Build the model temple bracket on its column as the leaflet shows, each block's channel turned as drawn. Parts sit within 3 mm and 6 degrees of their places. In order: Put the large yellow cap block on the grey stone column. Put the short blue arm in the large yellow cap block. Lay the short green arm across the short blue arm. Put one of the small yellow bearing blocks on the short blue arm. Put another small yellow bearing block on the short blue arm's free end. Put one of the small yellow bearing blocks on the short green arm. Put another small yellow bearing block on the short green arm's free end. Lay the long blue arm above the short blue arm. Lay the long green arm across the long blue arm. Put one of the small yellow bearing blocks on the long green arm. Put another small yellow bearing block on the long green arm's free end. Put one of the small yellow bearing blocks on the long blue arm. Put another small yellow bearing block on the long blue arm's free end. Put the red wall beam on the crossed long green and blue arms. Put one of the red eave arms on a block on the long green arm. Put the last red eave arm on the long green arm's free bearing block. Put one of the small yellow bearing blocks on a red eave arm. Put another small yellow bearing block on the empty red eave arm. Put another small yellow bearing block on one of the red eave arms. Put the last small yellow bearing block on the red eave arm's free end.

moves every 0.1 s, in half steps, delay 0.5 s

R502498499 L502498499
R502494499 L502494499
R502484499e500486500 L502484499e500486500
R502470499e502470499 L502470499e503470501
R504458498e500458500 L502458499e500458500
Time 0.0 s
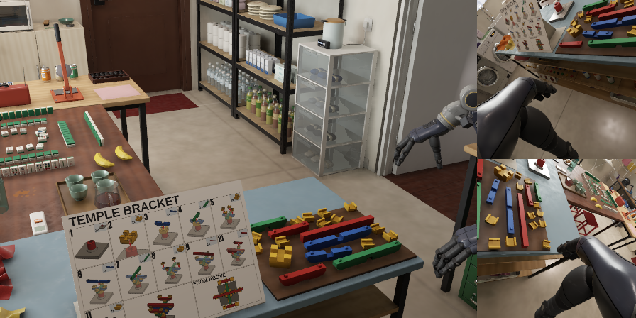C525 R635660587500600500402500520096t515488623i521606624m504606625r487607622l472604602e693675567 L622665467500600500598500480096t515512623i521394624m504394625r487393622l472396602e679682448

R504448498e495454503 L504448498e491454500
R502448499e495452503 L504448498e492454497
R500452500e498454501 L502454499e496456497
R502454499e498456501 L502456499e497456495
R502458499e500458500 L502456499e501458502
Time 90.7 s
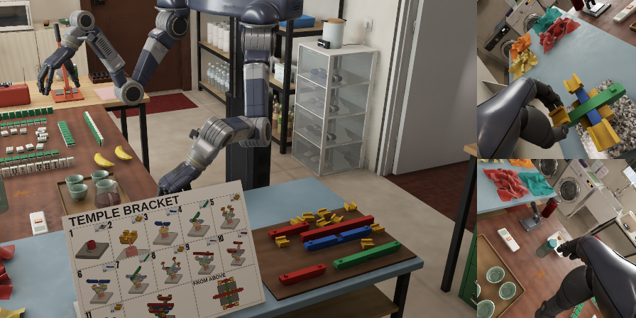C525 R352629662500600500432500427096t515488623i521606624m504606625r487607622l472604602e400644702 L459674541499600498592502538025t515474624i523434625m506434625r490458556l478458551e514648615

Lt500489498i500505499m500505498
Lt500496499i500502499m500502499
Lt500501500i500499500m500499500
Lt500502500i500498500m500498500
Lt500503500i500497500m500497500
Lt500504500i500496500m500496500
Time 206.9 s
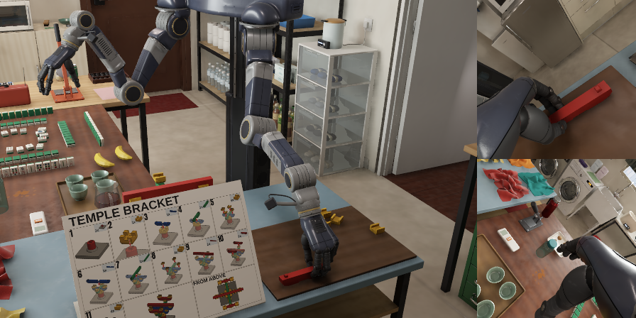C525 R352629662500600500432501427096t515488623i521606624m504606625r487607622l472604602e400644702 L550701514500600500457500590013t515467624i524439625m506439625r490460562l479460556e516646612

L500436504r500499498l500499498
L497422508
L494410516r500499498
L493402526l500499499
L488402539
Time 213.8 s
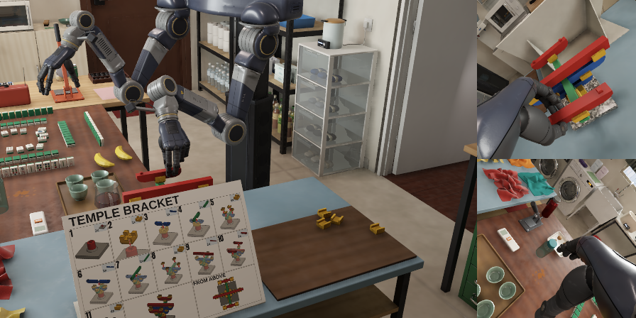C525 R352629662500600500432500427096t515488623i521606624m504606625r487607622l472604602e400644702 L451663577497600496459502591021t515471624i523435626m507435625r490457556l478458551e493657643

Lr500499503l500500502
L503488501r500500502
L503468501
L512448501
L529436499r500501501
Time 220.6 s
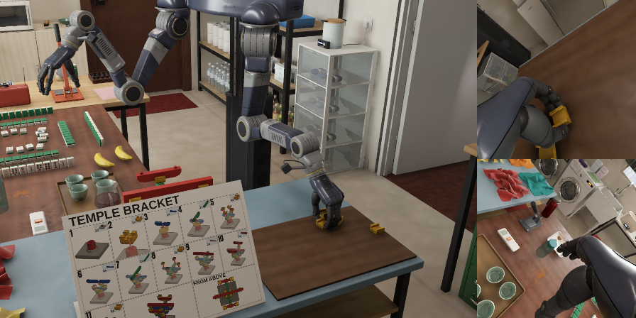C525 R352629662500600500432500427096t515488623i521606624m504606625r487607622l472604602e400644702 L565701573500600500438500579025t515474624i524434626m506433625r490460559l479460553e514662662

L403452487501506502500r500498499l500499499
L401452484500506500500
L404454480500504500500
L405454477501504502500
L404452476501506502500
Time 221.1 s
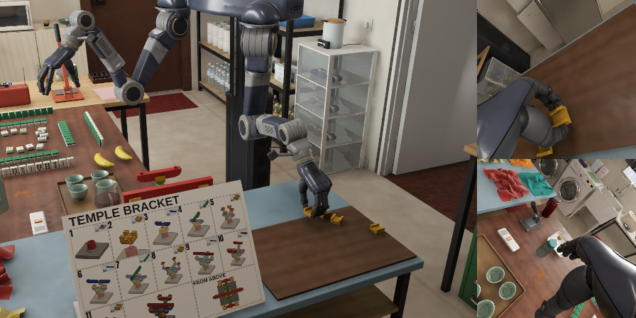C525 R352629662500600500432500427096t515488623i521606624m504606625r487607622l472604602e400644702 L550689571500600500440500580025t515474624i524434626m506433626r490458556l479459552e516662665

L405452473500506500500
L406454470502506499500
L408454467503506501500
L408452462501506502500
L409452460
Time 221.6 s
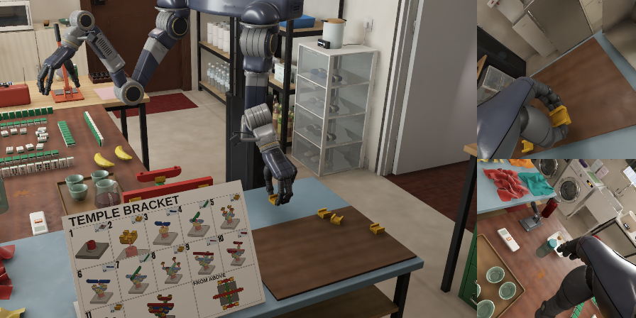C525 R352629662500600500432500427096t515488623i521606624m504606625r487607622l472604602e400644702 L523676565500600500444500583025t515474624i524434626m506433626r490457556l478458551e513662655

L413452458500506500500
L414452455498506501500
L415454452498506501500
L415454448500506500500
L417458444
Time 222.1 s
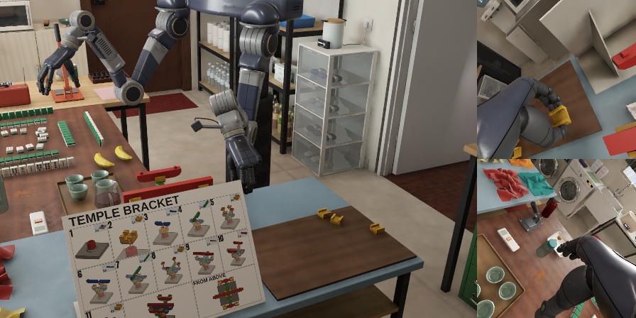C525 R352629662500600500432500427096t515488623i521606624m504606625r487607622l472604602e400644702 L497663556500600501448499586025t515474624i524434626m506433626r490457556l478458551e500657637

L418462442499504503500
L420474441499506503500
L426490445498506501500
L444514454498504501500
L462534467
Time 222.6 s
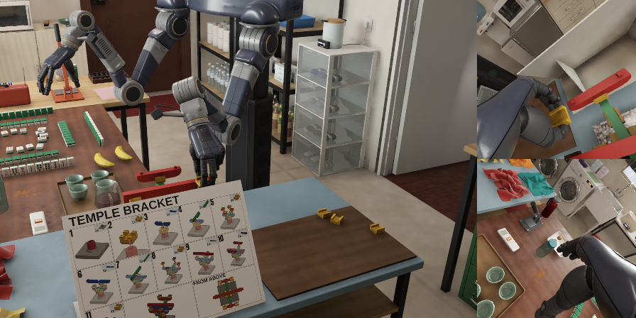C525 R352629662500600500432500427096t515488623i521606624m504606625r487607622l472604602e400644702 L473651542500600501452499588025t515474624i524434626m506433626r490457556l478458551e485644621

L483540484
L496534495
L501520502498502501500
hold
hold
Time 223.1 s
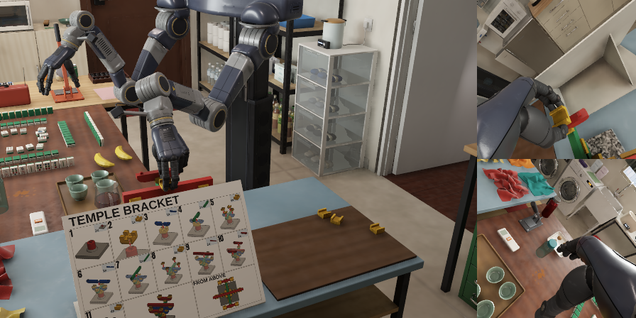C525 R352629662500600500432500427096t515488623i521606624m504606625r487607622l472604602e400644702 L454649527500600501456499590025t515474624i524434626m506433626r490457556l478458551e478631612

hold
L502502499500498500500
L502502499500496500500
L502502499
L501504502
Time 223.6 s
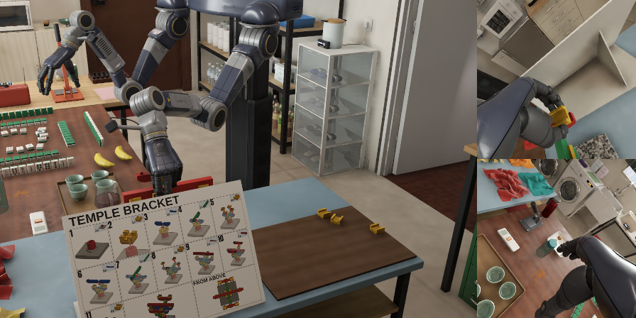C525 R352629662500600500432500427096t515488623i521606624m504606625r487607622l472604602e400644702 L452655525500600500457499590025t515474624i524434626m506433626r490457556l478458551e478632613

hold
L502502504
L504502503
L504504503
hold
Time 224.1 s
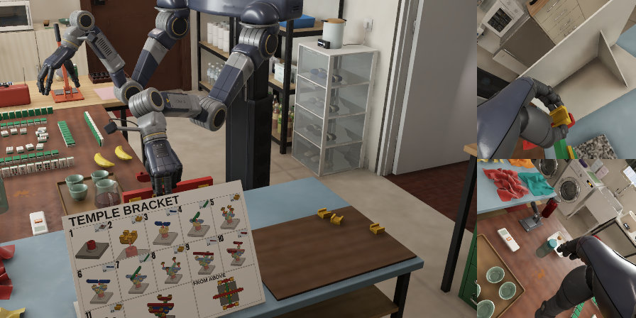C525 R352629662500600500432500427096t515488623i521606624m504606625r487607622l472604602e400644702 L452656525500600501455499589025t515474624i524434626m506433626r490457556l478458551e478632613

L501502502
L502502504
hold
L503498505
hold
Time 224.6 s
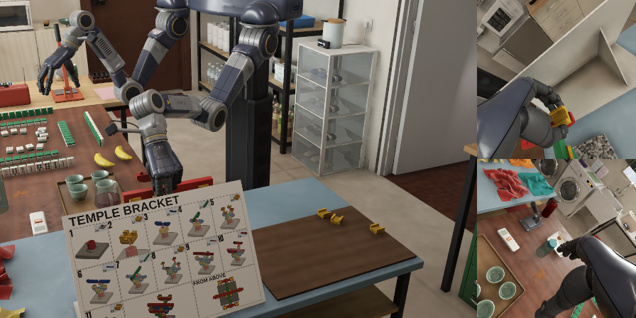C525 R352629662500600500432500427096t515488623i521606624m504606625r487607622l472604602e400644702 L452657525500600501455499589025t515474624i524434626m506433626r490457556l478458551e479632613

L500500504
hold
hold
L503498501
hold
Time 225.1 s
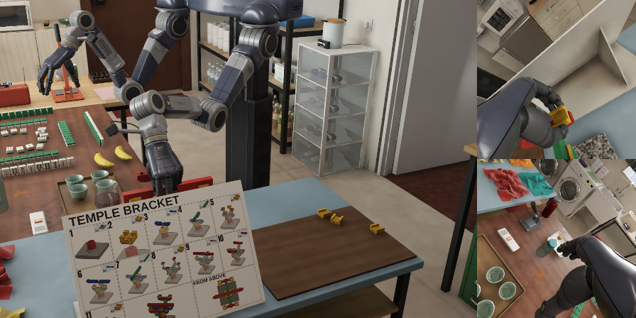C525 R352629662500600500432500427096t515488623i521606624m504606625r487607622l472604602e400644702 L452658525500600500455499589025t515474624i524434626m506433626r490457556l478458551e479633613

hold
L504498503
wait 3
Lt501492499i499505499m500504499
Lt500501500i500501500m500501500
Lt500501500i500498500m500498500
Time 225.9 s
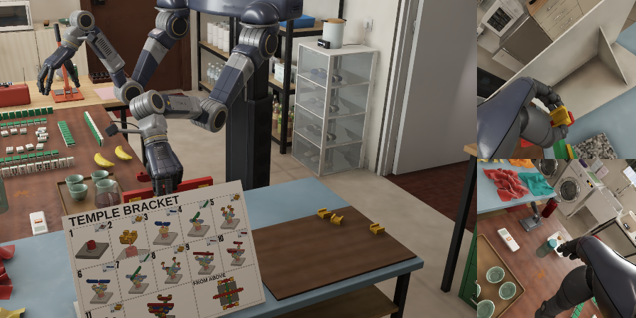C525 R352629662500600500432500427096t515488623i521606624m504606625r487607622l472604602e400644702 L452658525500600501455499589025t515474624i524434626m506433626r490457556l478458551e479633614

Lt500502500i500497500m500497500
Lt500503500i500496500m500496500
Lt500505500i500493500m500494500r500501502l500501501
Lt500503500i500495500r500504503l501503503
Lm500498500r500501505l501502505
Lr500501504
Lr500499505l500500502
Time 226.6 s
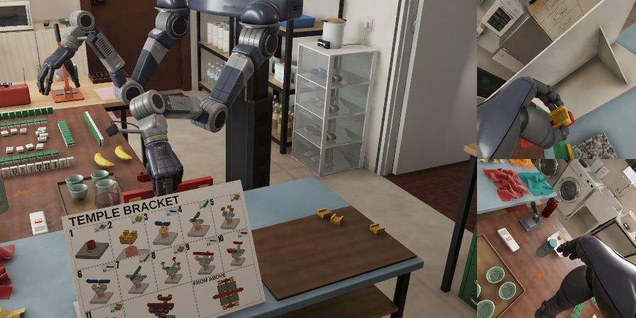C525 R352629662500600500432500427096t515488623i521606624m504606625r487607622l472604602e400644702 L453658525500600501455499589031t515477624i524431626m507430626r490457556l478458551e479633614

Ll500500503
Lr500500503
Lr500500502l500500503
hold
Lr500501501
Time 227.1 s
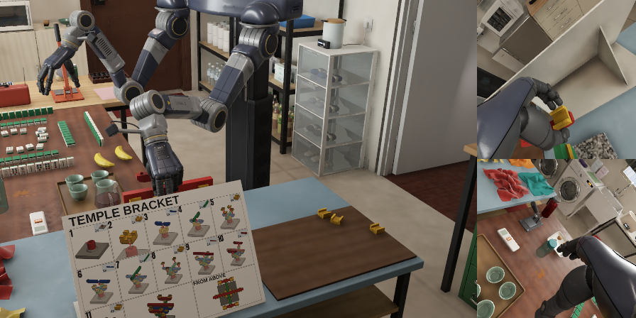C525 R352629662500600500432500427096t515488623i521606624m504606625r487607622l472604602e400644702 L453658525500600501455499589039t514480624i524426626m507426626r490459562l479461556e479633614

Lr500501501
hold
L504488503
L504468503
L516458510
L537462522
L561478535
L579496544
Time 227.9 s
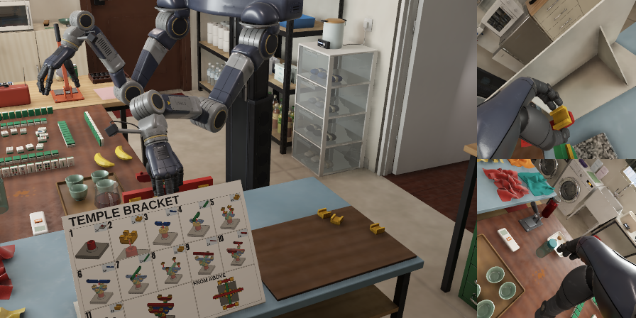C525 R352629662500600500432500427096t515488623i521606624m504606625r487607622l472604602e400644702 L453657525500600501455499589039t514480624i524426626m507426626r490460566l478461559e479633613

L590512548
L594520548
L593526546
L593528541
L593528541
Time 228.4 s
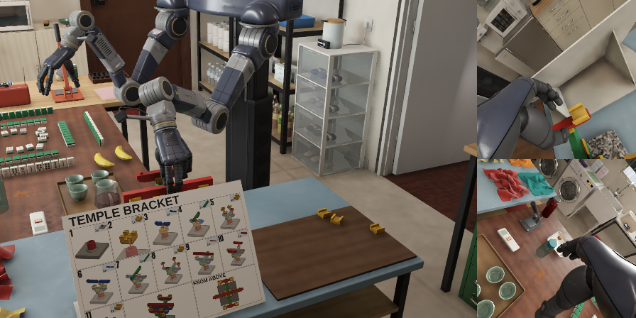C525 R352629662500600500432501427096t515488623i521606624m504606625r487607622l472604602e400644702 L462650531499600500455500589039t514480624i524426626m507426626r490460566l478461559e483639617

L594528539
L593528537
L595530536
L596530533
L598528533
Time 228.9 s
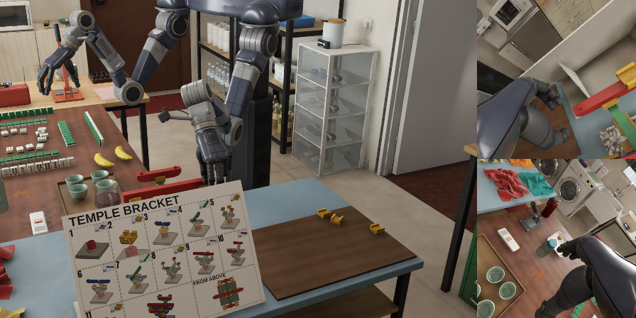C525 R352629662500600500432501427096t515488623i521606624m504606625r487607622l472604602e400644702 L490657544500600500455500589039t514480624i524426626m507426626r490460566l478461559e495652629

L597528531
L596528529
L597528526
L598530524
L600530523
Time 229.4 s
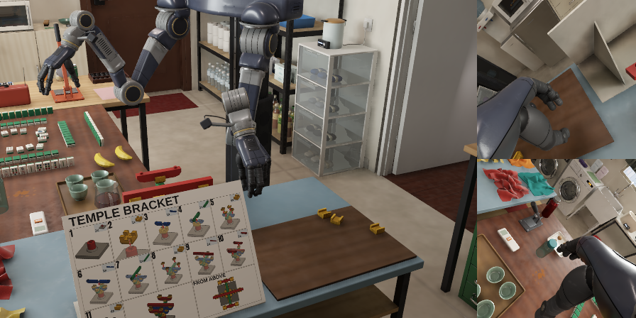C525 R352629662500600500432501427096t515488623i521606624m504606625r487607622l472604602e400644702 L513664553500600500455500589039t514480624i524426626m507426626r490460566l478461559e506659641

L599528521
L600528518
L599528516
L600530514
L600528514
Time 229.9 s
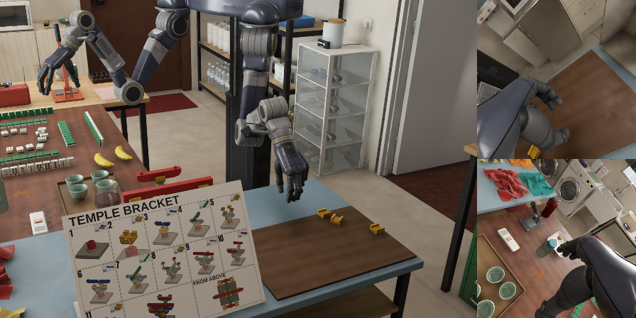C525 R352629662500600500432500427096t515488623i521606624m504606625r487607622l472604602e400644702 L540672560500600501455499589039t514480624i524426626m507426626r490460566l478461559e512661648

L601528511497502499500
L600528509
L597528507
L591528505
L581526503
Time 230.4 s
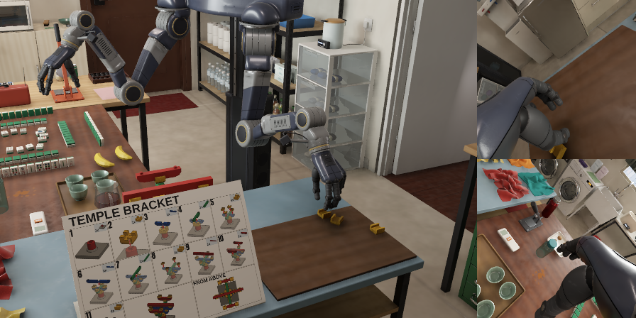C525 R352629662500600500432500427096t515488623i521606624m504606625r487607622l472604602e400644702 L567681565500600501455499589039t514480624i524426626m507426626r490460566l478461559e514660642

L568522503
L552520502
L535518503
L519512502
hold
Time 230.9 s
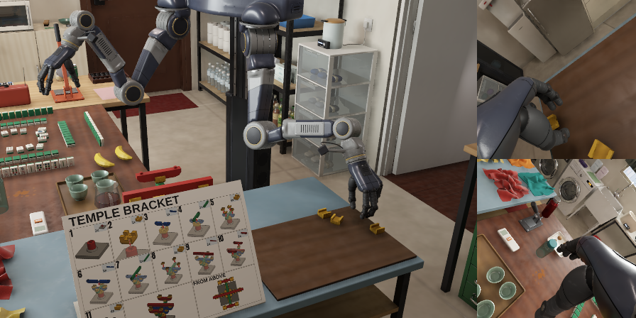C525 R352629662500600500432500427096t515488623i521606624m504606625r487607622l472604602e400644702 L594689566499600500456500590039t514480624i524426626m507426626r490460566l478461559e523656629

L501500502
hold
hold
hold
hold
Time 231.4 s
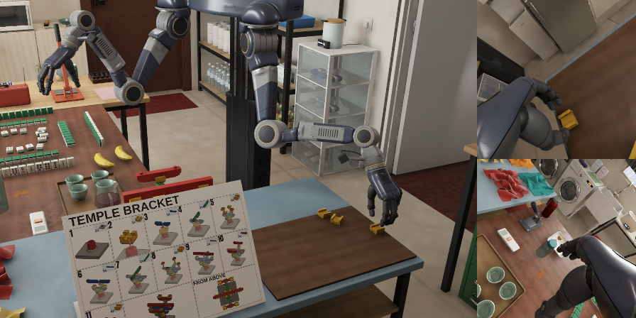C525 R352629662500600500432500427096t515488623i521606624m504606625r487607622l472604602e400644702 L604694566500600500456500590039t514480624i524426626m507426626r490460566l478461559e528654626

L497498504
hold
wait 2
L501508502
L501516502
L501522502
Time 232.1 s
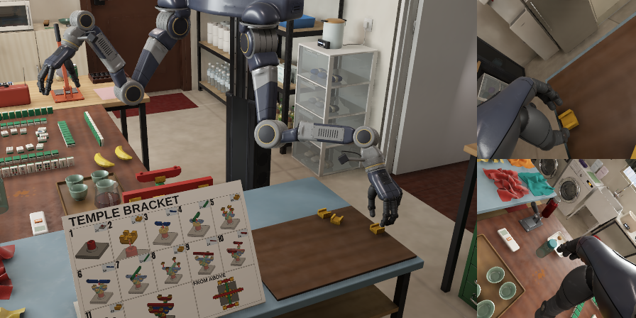C525 R352629662500600500432500427096t515488623i521606624m504606625r487607622l472604602e400644702 L604694566500600500456500590039t514480624i524426626m507426626r490460566l478461559e528654626

L501524502500498500500
L499522503
L501516502
L501510502
L502506504
hold
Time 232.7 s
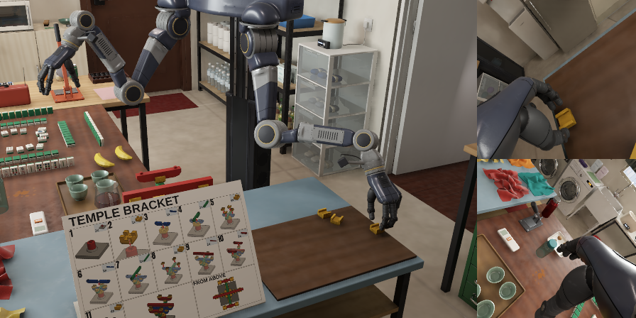C525 R352629662500600500432500427096t515488623i521606624m504606625r487607622l472604602e400644702 L604698566500600500456500590039t514480624i524426626m507426626r490460566l478461559e528654627

hold
Lt501496500i500506500m500505500
Lt501495500i500507500m500506500
Lt500495500i500507499m500506499
Lt500496500i500507499m500506499
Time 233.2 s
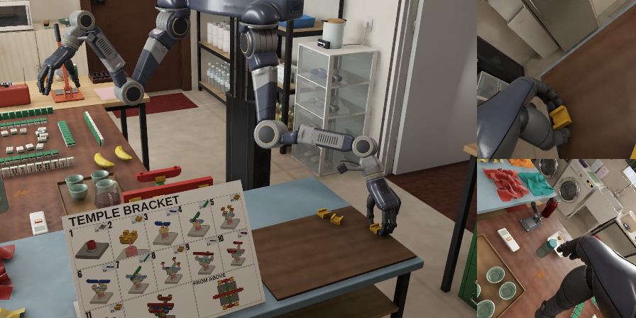C525 R352629662500600500432500427096t515488623i521606624m504606625r487607622l472604602e400644702 L604702566500600500455500589039t514480624i524426626m507426626r490460566l478461559e528654627

Lt500501500i500506500m500506500
Lt500497499i500501500m500501500
Lt501489498i499502499m499502499r500500498l501500499
Lt502482496i499504498m499504497r500500497l501500497
Li499507498m499506497r500500497
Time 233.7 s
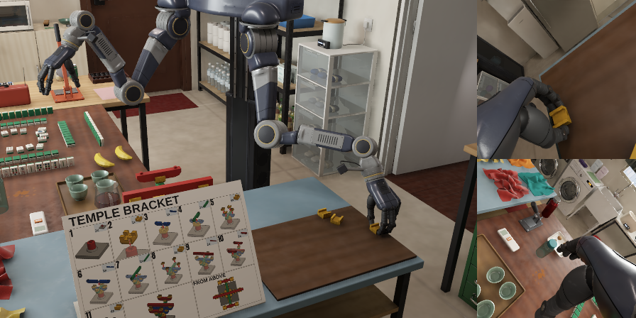C525 R352629662500600500432500427096t515488623i521606624m504606625r487607622l472604602e400644702 L604702566500600500455500589028t515476625i524434625m507433625r490460566l478461559e528654627

Lt501484496i499509498m500508497r500500497l501500497
Lr500500497
Lr500500497l501499498
Lr500500497l500500498
L499496503
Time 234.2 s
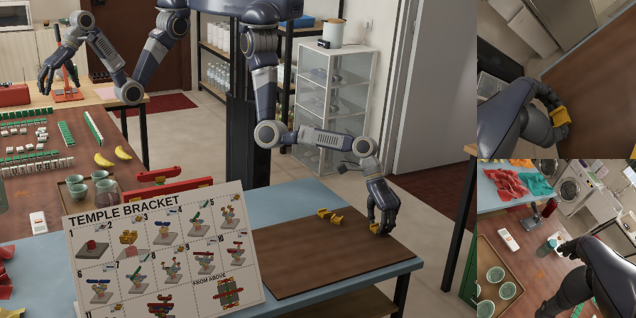C525 R352629662500600500432500427096t515488623i521606624m504606625r487607622l472604602e400644702 L604702566500600500455500589025t515474624i524434625m506433625r490460563l479461557e528654627

L499478503r500499497l500500498
L496458502
L489440501
L477432502r499499499l500499499
L455428504
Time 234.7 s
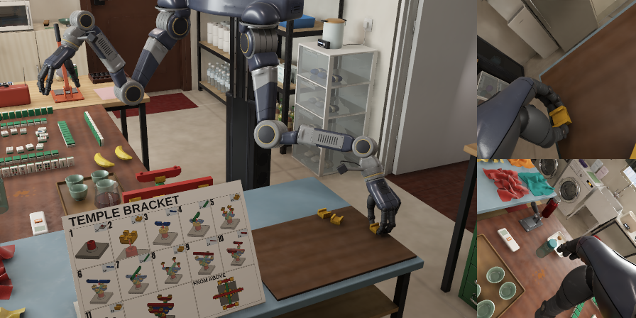C525 R352629662500600500432500427096t515488623i521606624m504606625r487607622l472604602e400644702 L604702566500600500455500589025t515474624i524434626m506434625r490460559l479461554e528654627

L433430504
L418440504r500498499l500499499
L409452504501502502500
L402460505
L400468504
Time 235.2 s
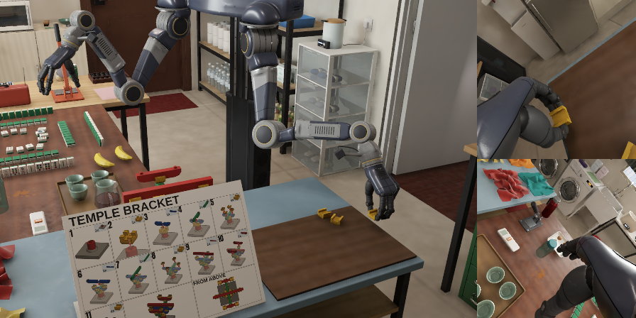C525 R352629662500600500432500427096t515488623i521606624m504606625r487607622l472604602e400644702 L599686566500600500455501589025t515474624i524434626m506434625r490459557l479459552e525655628

L400472504
L400474504
L398474505
L398474505
L398476505
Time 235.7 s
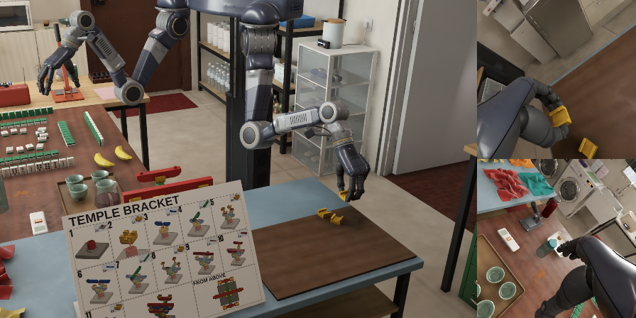C525 R352629662500600500432501427096t515488623i521606624m504606625r487607622l472604602e400644702 L570673567500600500456500590025t515474624i524434626m506434625r490457556l478458551e516659638

L400476504
L399474502
L399474502
L400474504
L400474504501502502500
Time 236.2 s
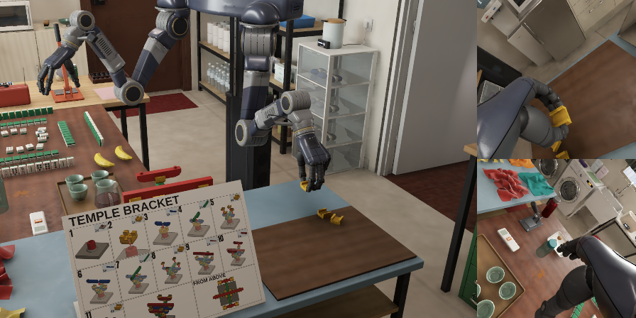C525 R352629662500600500432500427096t515488623i521606624m504606625r487607622l472604602e400644702 L545666567500600500456500590025t515474624i524434626m506434625r490457556l478458551e512661649

L400474504
L399474502
L399474502
L398474505
L398474505
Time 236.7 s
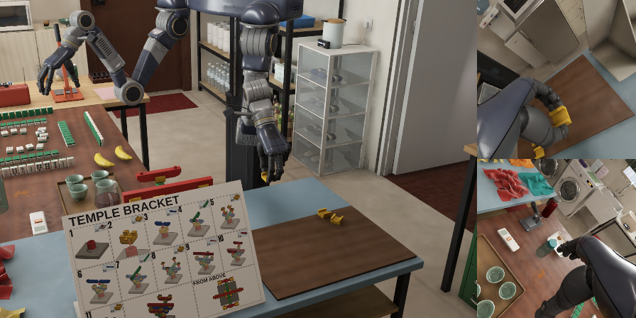C525 R352629662500600500432500427096t515488623i521606624m504606625r487607622l472604602e400644702 L517659568500600500456500590025t515474624i524434626m506434625r490457556l478458551e510661648

L400474504
L400474504
L400474504498502501500
L400474504
L400476504e437466484
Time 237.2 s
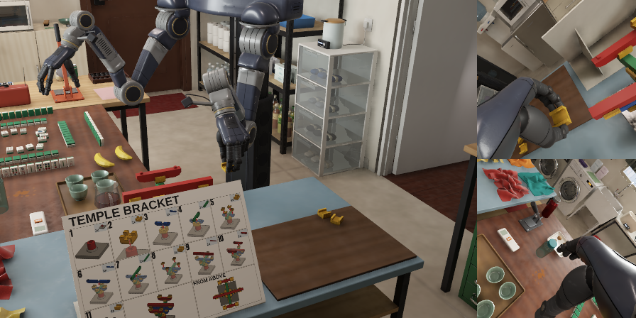C525 R352629662500600500432500427096t515488623i521606624m504606625r487607622l472604602e400644702 L485652568499600500456500590025t515474624i524434626m506434625r490457556l478458551e500658640

L399480502e425462501
L399486502e423460515
L404500504e439464516
L414516506
L437532504
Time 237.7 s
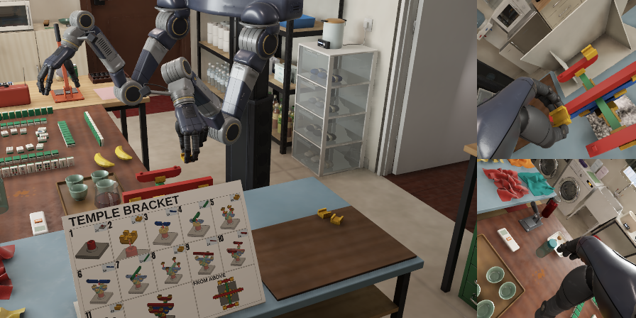C525 R352629662500600500432500427096t515488623i521606624m504606625r487607622l472604602e400644702 L460646568499600499457500590025t515474624i524434626m506434625r490457556l478458551e485650633

L462542500
L482540500
L496532502i498509497m500507498
L503518501
hold
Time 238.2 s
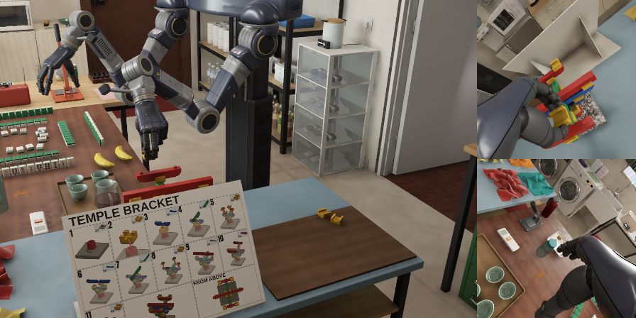C525 R352629662500600500432500427096t515488623i521606624m504606625r487607622l472604602e400644702 L435648569500600500457500590025t515474624i524434626m506434625r490457556l478458551e472643636

hold
hold
L503498501
L504498500
hold
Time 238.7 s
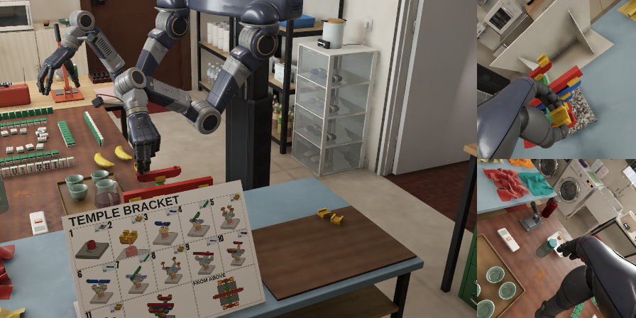C525 R352629662500600500432500427096t515488623i521606624m504606625r487607622l472604602e400644702 L433655569499600499457500590025t515474624i523435625m507434625r490457556l478458551e473644638

L504498500
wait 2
L500502500503500501500
L496504502
L498504501
hold
L503502501
L503502501
L503504501
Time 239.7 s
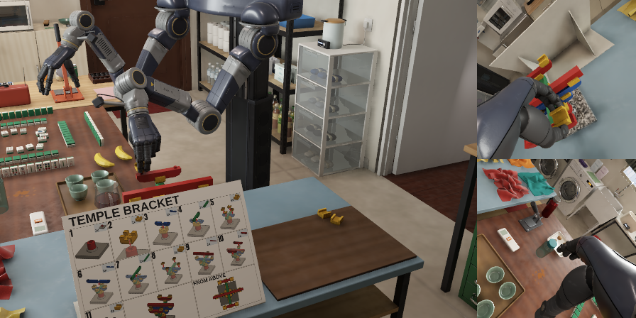C525 R352629662500600500432500427096t515488623i521606624m504606625r487607622l472604602e400644702 L433655569499600501457499590025t515474624i523435625m507434625r490457556l478458551e473644638

L503504501
L504504503
L504504503
hold
hold
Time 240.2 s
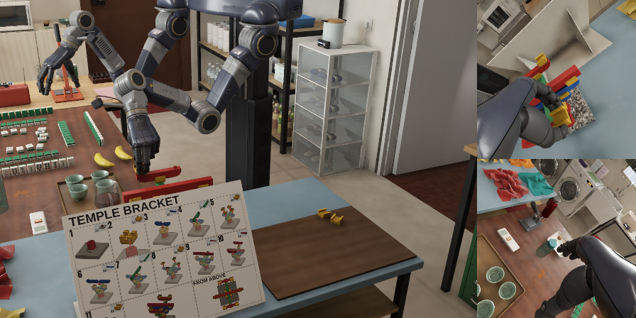C525 R352629662500600500432500427096t515488623i521606624m504606625r487607622l472604602e400644702 L432656569499600500457499590025t515474624i523435625m507434625r490457556l478458551e473644638

hold
Lt500492498i500504499m500504499
Lt499500500i500501500m500501500
Lt500502500i500499500m500499500
Lt500502500i500497500m500497500
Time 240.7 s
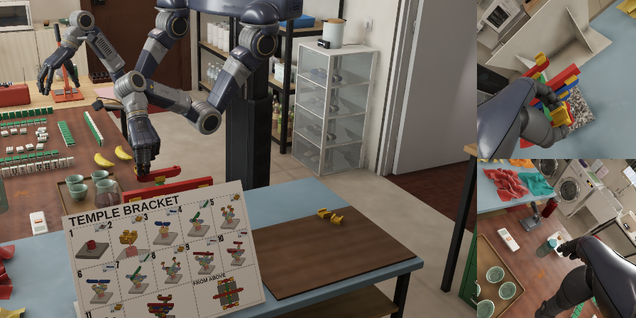C525 R352629662500600500432500427096t515488623i521606624m504606625r487607622l472604602e400644702 L432658569499600501457499590025t515474624i523435625m507434625r490457556l478458551e473645638

Lt501503500i500496500m500496500
Lt501504500i500494500m500494500r500501502l500501501
Lt500503500i500495500r500503503l501502505
Lr500501505l500501504
Lr500501503l501502504
Lr500500502l500501504
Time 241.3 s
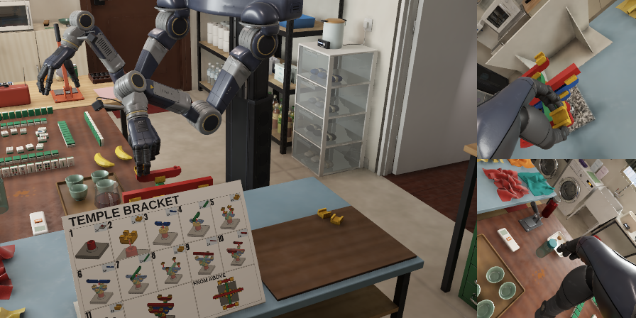C525 R352629662500600500432500427096t515488623i521606624m504606625r487607622l472604602e400644702 L432658569499600501457499590031t515478624i523432625m507431626r490457556l478458551e473645638

Lr500500502l501501504
Lr500500502
Lr500500502
Lr500500502
Lr500500502
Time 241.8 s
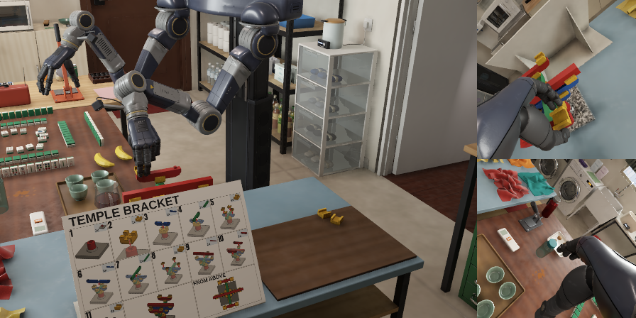C525 R352629662500600500432500427096t515488623i521606624m504606625r487607622l472604602e400644702 L432658569499600501457499590039t515480624i523427625m507426626r490459561l479461556e473645638

Lr500500502
hold
L503488501
L504468500
L512448501500498500500
L525436501500496500500
L548444503502494499500e488490494
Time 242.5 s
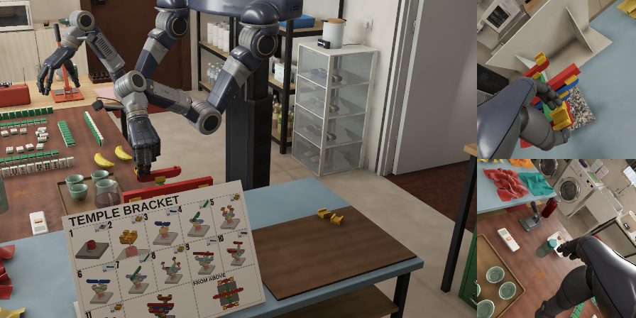C525 R352629662500600500432500427096t515488623i521606624m504606625r487607622l472604602e400644702 L432658569499600501457499590039t515481624i523427625m507426626r490459565l479461559e473645638

L579464506501492497500e494502516
L599488507501490497500e503514534
L607508506503488496500e508518540
L607524506502488495500e509520542
L605532505502488495500e510520544
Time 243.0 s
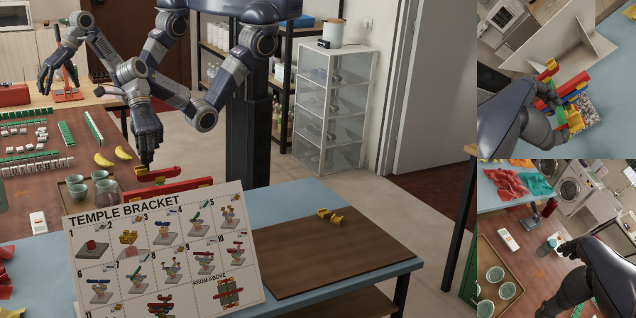C525 R352629662500600500432501427096t515488623i521606624m504606625r487607622l472604602e400644702 L438645569499600501455499589039t515481624i523427625m507426626r490459565l479461559e470642636

L605534505502488495500e519522535
L605534507500488496500e536526520
L605536507500486496500
L605536505503486496500
L603536506503488496500
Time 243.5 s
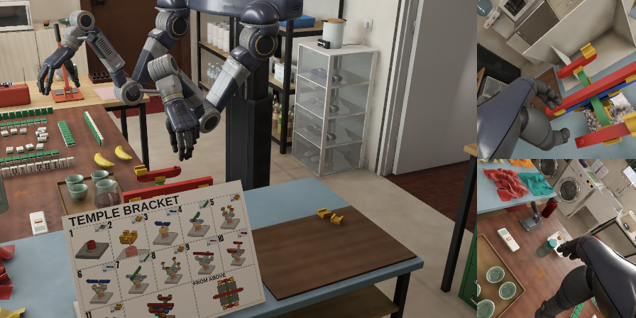C525 R352629662500600500432500427096t515488623i521606624m504606625r487607622l472604602e400644702 L466648571501600503445498584039t515481624i523427625m507426626r490459565l479461559e473647647

L603536506503488496500
L603534506501488497500
L604534508501488497500
L604534508503488496500
L604534508503488496500
